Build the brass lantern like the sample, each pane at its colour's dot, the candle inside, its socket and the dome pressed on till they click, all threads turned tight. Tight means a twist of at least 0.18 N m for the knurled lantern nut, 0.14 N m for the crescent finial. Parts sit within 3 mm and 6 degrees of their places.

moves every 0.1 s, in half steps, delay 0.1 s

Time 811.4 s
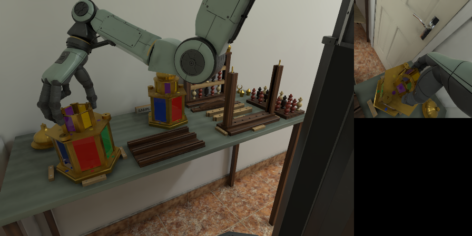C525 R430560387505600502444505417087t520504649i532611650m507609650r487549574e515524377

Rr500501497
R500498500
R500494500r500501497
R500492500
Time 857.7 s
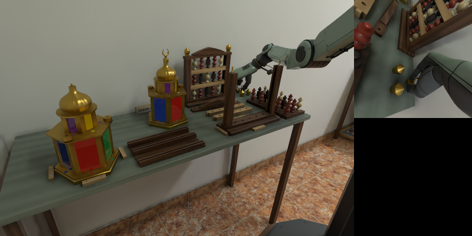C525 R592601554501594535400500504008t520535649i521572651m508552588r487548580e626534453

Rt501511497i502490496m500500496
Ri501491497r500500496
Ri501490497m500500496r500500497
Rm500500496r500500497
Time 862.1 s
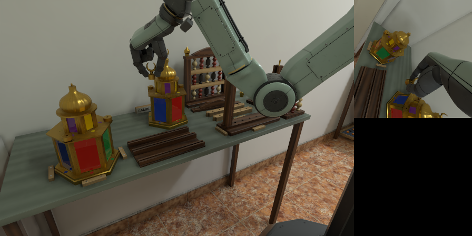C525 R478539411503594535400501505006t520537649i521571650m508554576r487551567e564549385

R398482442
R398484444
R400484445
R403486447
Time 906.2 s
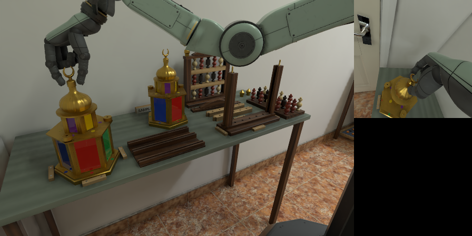C525 R431538387499598481400500505011t510534648i531574651m508554584r487550575e540516388

Rt504510499i498490498
Rt509511499i494489497
Rt510507500i494492498
Rt509506500
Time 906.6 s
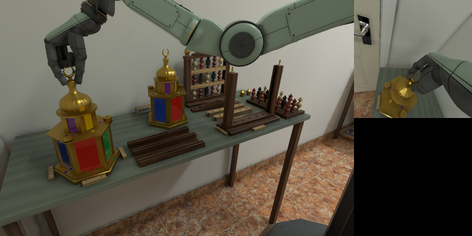C525 R431538387499598481400500505000t506544648i535565650m508554584r487550575e540516388

Rt510506499i495494497
Rt511506498
Rt512506497i495493496
Rt513507497i494493496
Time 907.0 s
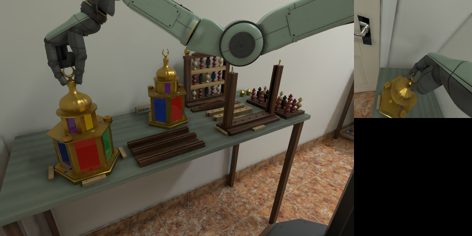C525 R431538387499598481400500504000t508541649i531567650m508554584r487550575e540516388

Rt513509497i494492496
Rt512510497i494491497
Rt510512497
Rt505500500i498501501
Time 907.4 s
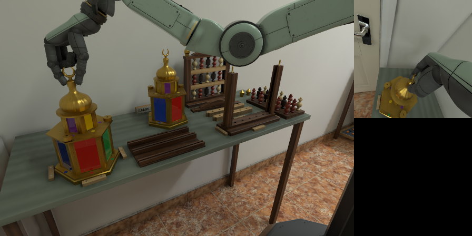C525 R431538387499598481400500505006t516537648i524571650m508554584r487550575e540516388

Rt503498499i500504500
Rt502496500i500505500
Rt498496500i501503500
Rt491499500i507501500
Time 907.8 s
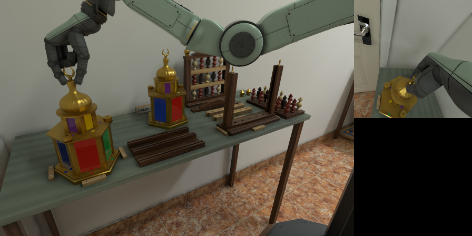C525 R431538387499598481400500505011t521535648i521575650m508554584r487550575e540516388

Rt486504500i513496500
Rt485508500i514493500
R500500500t491509500i508492500
Rt500509499i501491498
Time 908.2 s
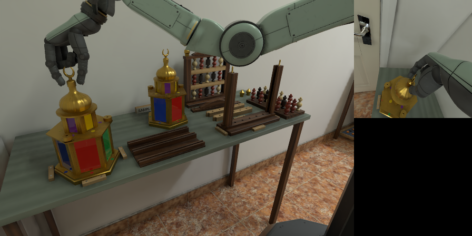C525 R431538387499598481400500505008t507536649i534573651m508554584r487550575e540516388

Rt507511499i495489497
Rt509511499i493489497
Rt510506500i495493498
hold
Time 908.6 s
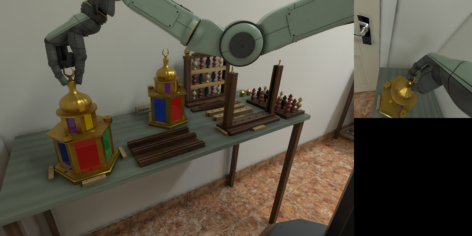C525 R431538387499598481400500505000t506544648i534565650m508554584r487550575e540516388

Rt511505499i495494497
Rt512506498i494494497
Rt513507497i494493496
Rt512508497i494492496
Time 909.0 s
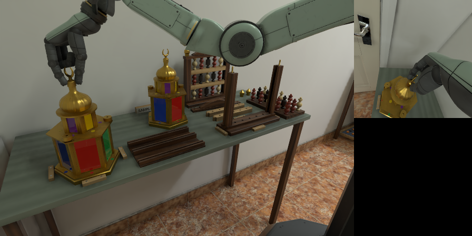C525 R431538387499598481400500504001t509540649i530568651m508554584r487550575e540516388

Rt512510496i495491496
Rt511511497i496491497
Rt510512497
Rt504499500i498502500
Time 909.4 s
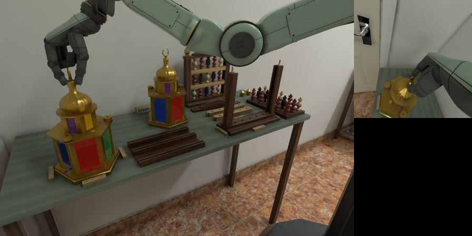C525 R431538387499598481400500504007t517537648i523571650m508554584r487550575e540516388

Rt502496500i499505500
hold
Rt495498500i505503500
Rt487502500i511498500
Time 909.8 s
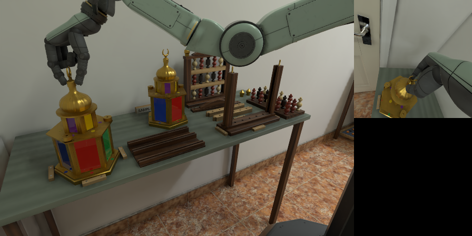C525 R431538387499598481400500505012t521533649i521575650m508554584r487550575e540517388

Rt484507500i515494500
Rt488509500i511492500
Rt497509499i504492499
Rt505510499i497490498
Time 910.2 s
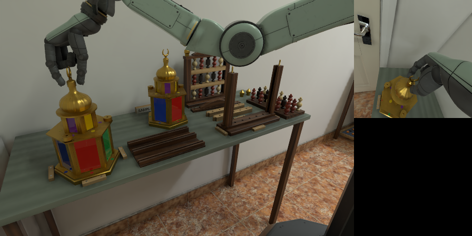C525 R431538387499598481400500505005t505538649i536571650m508554584r487550575e540516388

Rt509511499i493488497
Rt510506500i495492498
Ri495493497
Rt510506499i495494497
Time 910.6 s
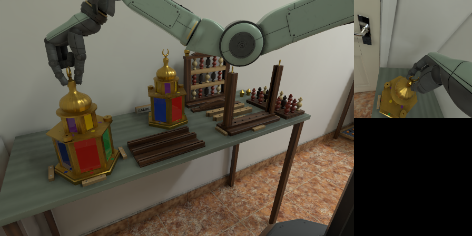C525 R431538387499598481400500505000t506543649i534565650m508554584r487550575e540516388

Rt511506498i494494497
Rt512507497i494493496
Rt512508497i494492496
Rt512509497i495492497
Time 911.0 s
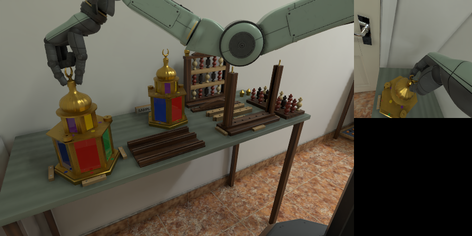C525 R431538387499598481400500504003t510540649i529569650m508554584r487550575e540516388

Rt511511497i496491497
Rt510512496
Rt504500499i498501500
Rt503497499i499504500
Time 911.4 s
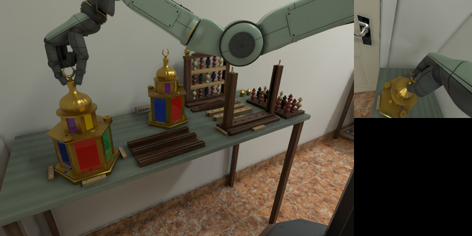C525 R431538387499598481400500505007t519537649i522571650m508554584r487550575e540516388

Rt501496500i499505500
Rt497497500i502503500
Rt490500500i509500500
Rt485505500i514496500
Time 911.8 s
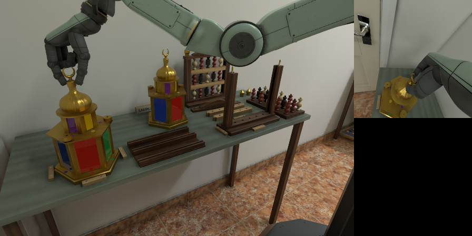C525 R431538387499598481400500505013t520533648i521576650m508554584r487550575e540517388

Rt486508500i514493500
Rt493509500i507492499
Rt502510499i499490498
Rt508511499i494489497
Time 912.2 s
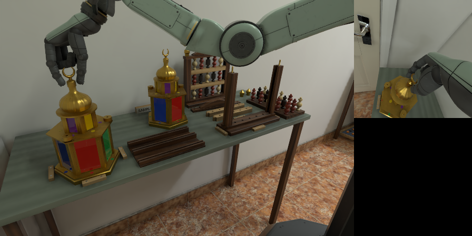C525 R431538387499598481400500505003t504540648i537569650m508554584r487550575e540516388

Rt509510499i494489497
Rt510506500i495493498
Rt510506499
Rt511506499i494494497
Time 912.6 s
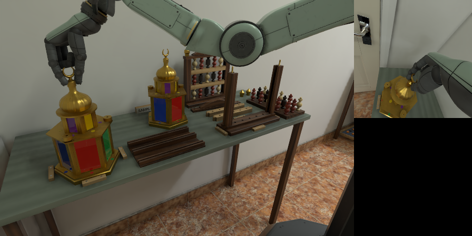C525 R431538387499598481400500505000t506543648i534565650m508554584r487550575e540516388

Rt512506498i494493497
Rt513507497i494493496
Rt513508497i494492496
Rt513510497i495491497
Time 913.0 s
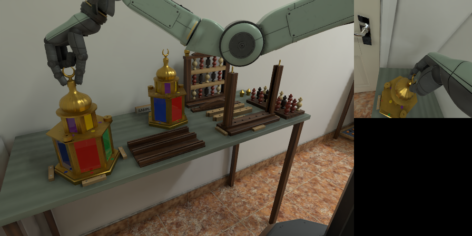C525 R431538387499598481400500504003t511539648i528569650m508554584r487550575e540516388

hold
Rt508512496i499490497
Rt503498500i498503500
Rt502495500i499506500
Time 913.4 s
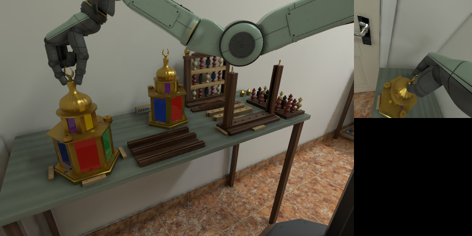C525 R431538387499598481400500505007t519537649i522571651m508554584r487550575e540516388

Rt499496500i500505500
Rt493498500i506502500
Rt486503500i512497500
Rt485508500i515493500
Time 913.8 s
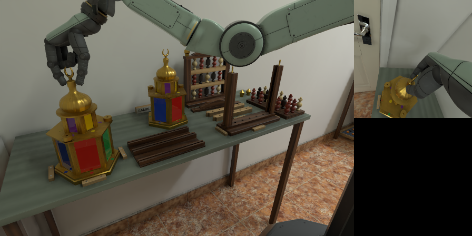C525 R431538387499598481400500505013t518533649i523576651m508554584r487550575e540517388

Rt490509499i510492499
Rt498509499i502491498
Rt506510499i495490498
Rt509511499i493489497
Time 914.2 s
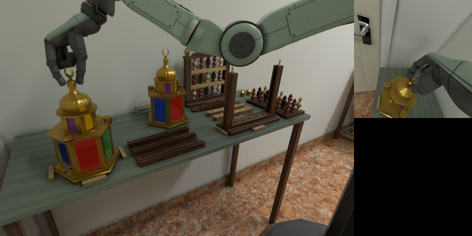C525 R431538387499598481400500505000t504541648i537568650m508554584r487550575e540516388

Rt510506500i495493498
hold
R500502500t511506499i496494497
Rt512506498i495494497
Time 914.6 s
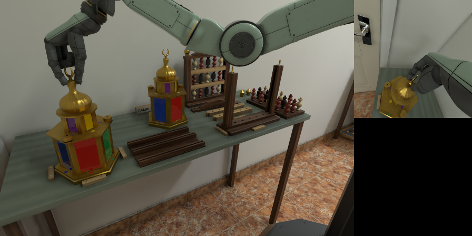C525 R431538387499598481400500505000t507543649i533566650m508554584r487550575e540516388

Rt512507497i494493496
Rt513508497i494492496
Rt512509497i494492497
Rt512511497
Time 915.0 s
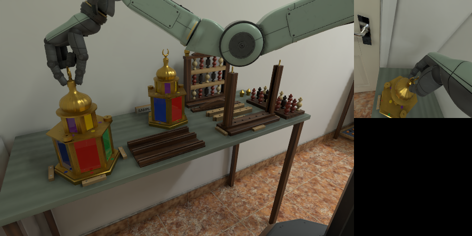C525 R431538387499598481400500505004t512538648i527570650m508554584r487550575e540516388

hold
Rt504499500i498502500
Rt503496500i499505500
Rt502496500i499505500
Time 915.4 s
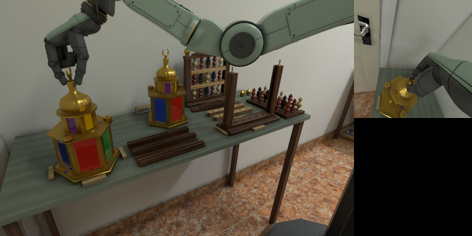C525 R431538387499598481400500505007t519537649i522572650m508554584r487550575e540517388

Rt496497500i503503500
Rt489501500i510499500
Rt484506500i514494500
Rt486508500i512492500
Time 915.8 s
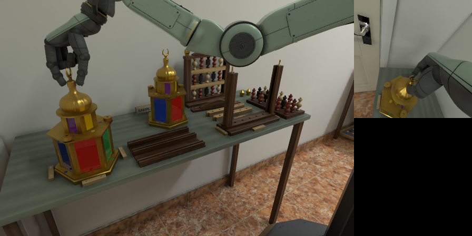C525 R431538387499598481400500505013t516533649i525576650m508554584r487550575e540517387

Rt494509499i505492499
Rt504510499i498490498
Rt509511498i494489497
Rt511507500
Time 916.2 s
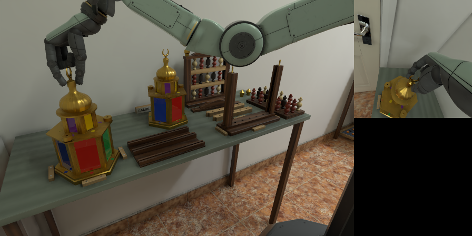C525 R431538387499598481400500505000t504543648i536566650m508554584r487550575e540517388

hold
Rt510506499i495494497
Rt511506498
Rt512506498i494494497
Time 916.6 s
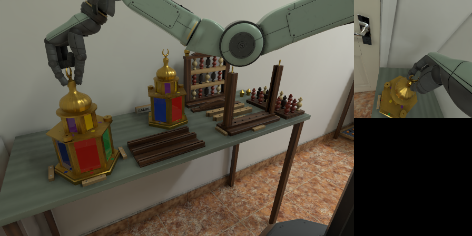C525 R431538387499598481400500505000t507543649i533566650m508554584r487550575e540517388

Rt513507497i494493496
Rt513509497i494492496
Rt512510497i495491497
Rt510512497
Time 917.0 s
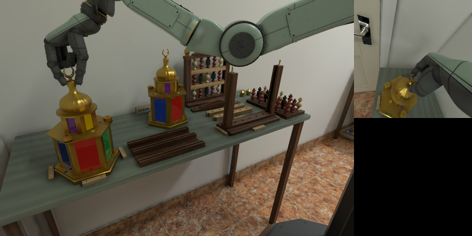C525 R431538387499598481400500504005t514538648i526570650m508554584r487550575e540517388

Rt505500499i497501500
Rt503498499i498504500
Rt502496500i499505500
Rt499497500i502503500
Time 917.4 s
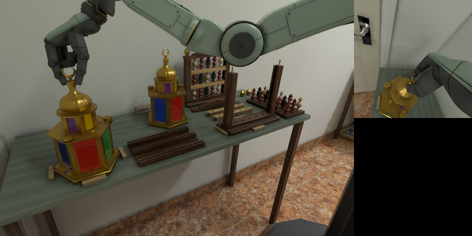C525 R431538387499598481400500504009t520536648i521573650m508554584r487550575e540517388

Rt492499500i508501500
Rt486504500i513496500
Rt485508500i514493500
Rt491509500i508492500
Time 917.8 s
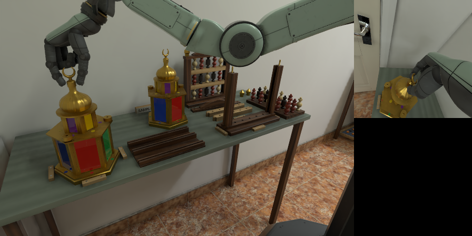C525 R431538387499598481400500505012t513534648i529575650m508554584r487550575e540517387

Rt499509500i500491499
Rt507510499i495489497
Rt509511498i493489496
Rt510507499i495493497
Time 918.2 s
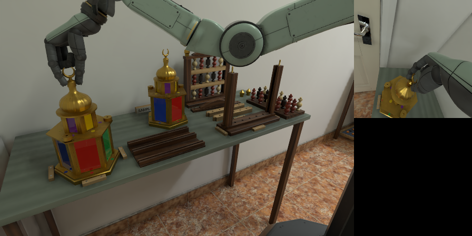C525 R431538387499598481400500505000t505543649i535565650m508554584r487550575e540517388

Rt510506499
Rt511506499i496494497
Rt512507498i495493497
Rt512507498i493493497
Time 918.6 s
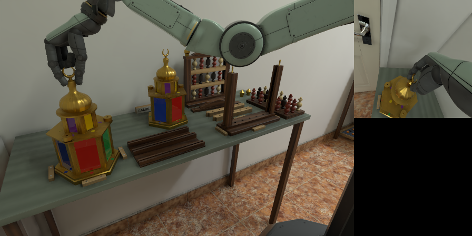C525 R431538387499598481400500505000t508541649i532567650m508554584r487550575e540517388

Rt513508497i494492497
Rt513509497i494492497
Rt513511497
hold
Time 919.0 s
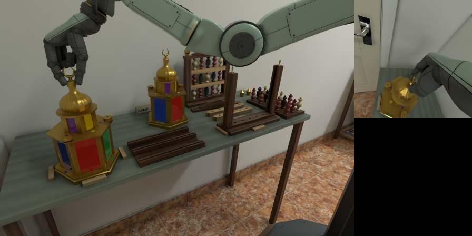C525 R431538386499598481400500504005t513538648i525570650m508554584r487550575e540517387

Rt508509498i499493498
Rt507501499i499500499
Rt506496500i498506500
Rt505496500
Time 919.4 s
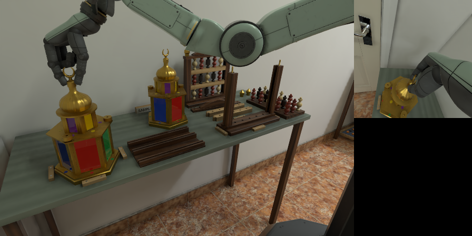C525 R431538386499598481400500504007t517536648i522571650m508554584r487550575e540516387

Rt501497500
Ri500502500
Rt499499500i501501500
Rt501500500i500499500
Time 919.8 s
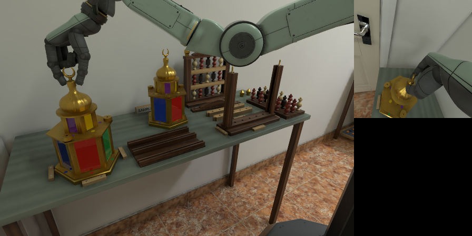C525 R431538387499598481400500505013t521533648i521577650m508554584r487550575e540517388

Rt499501500i499501500m500500502r500500501
Rt499501501i499502500m500498505r500499505
hold
Rt499498500i499503499m499499504
Rt499495500i499506500
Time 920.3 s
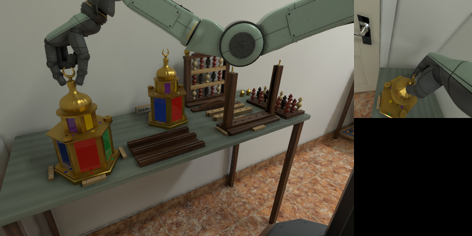C525 R431538387499598481400500505013t520533649i520578650m508552588r487549579e540517388

Rt500493500i499508500
hold
hold
hold
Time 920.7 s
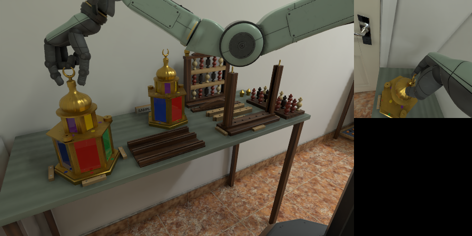C525 R431538387499598481400500505023t519527649i520586650m508552590r487549580e540517388

Rt500499500
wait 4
R500498500
R500496500
R500494500
R500492500
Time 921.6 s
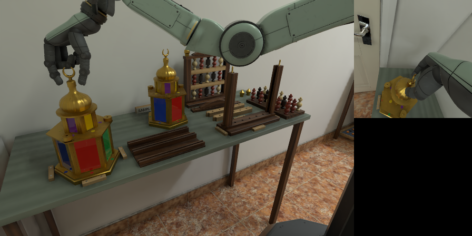C525 R431538387499598481400500505024t520526649i520586650m508552590r487549580e540516388

R500490500
R500482500
R500464500
R500450500
